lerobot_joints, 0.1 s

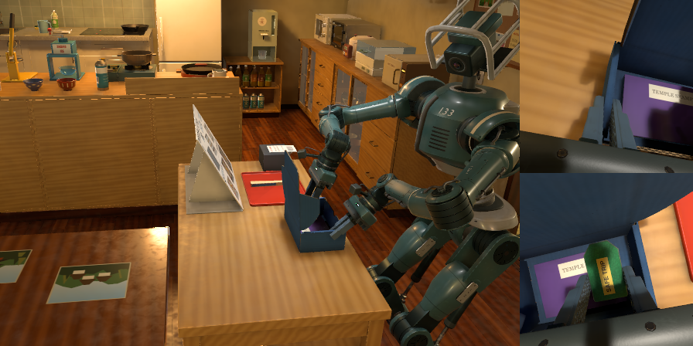R joints 72 21 -82 102 -126 91 79, 481 -30 168, 36 -1 -93, 0 -100 1, 43. L joints 76 41 -109 128 -164 82 103, 445 129 138, 73 0 -68, 1 -100 0, 9. Torso joints 355. Base. Camera 864 1282 847, -15 -90 -40, -99 16 3
{"right_j1.pos": 72.5, "right_j2.pos": 20.7, "right_j3.pos": -82.3, "right_j4.pos": 102.2, "right_j5.pos": -126.4, "right_j6.pos": 91.1, "right_j7.pos": 78.8, "right_grip.pos": 39, "left_j1.pos": 76.0, "left_j2.pos": 40.8, "left_j3.pos": -108.8, "left_j4.pos": 128.2, "left_j5.pos": -163.7, "left_j6.pos": 82.1, "left_j7.pos": 102.8, "left_grip.pos": 8, "t1.pos": 355.1, "forward.pos": 0.0, "left.pos": 0.0, "turn_left.pos": 0.0}

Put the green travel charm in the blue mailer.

{"right_j1.pos": 70.4, "right_j2.pos": 20.1, "right_j3.pos": -83.8, "right_j4.pos": 99.8, "right_j5.pos": -128.8, "right_j6.pos": 88.3, "right_j7.pos": 78.4, "right_grip.pos": 34, "left_j1.pos": 76.0, "left_j2.pos": 40.7, "left_j3.pos": -108.8, "left_j4.pos": 128.2, "left_j5.pos": -163.7, "left_j6.pos": 82.3, "left_j7.pos": 102.8, "left_grip.pos": 6, "t1.pos": 355.1, "forward.pos": 0.1, "left.pos": 0.1, "turn_left.pos": 0.0}
